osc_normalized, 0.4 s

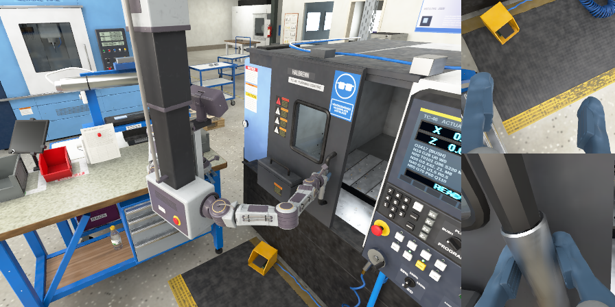R 610 -411 153, 99 1 -10, 1 -100 0, 23. L 327 126 40, 28 -43 -86, -80 -59 4, 72. Base. Camera -551 -816 892, 65 59 -47, 67 -74 -2

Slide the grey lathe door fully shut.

[-0.165, -0.527, 0.000, 0.000, 0.000, 0.000, 0.99, 0.000, 0.000, 0.000, 0.000, 0.000, 0.000, -1.00, 0.000, 0.000, 0.000]
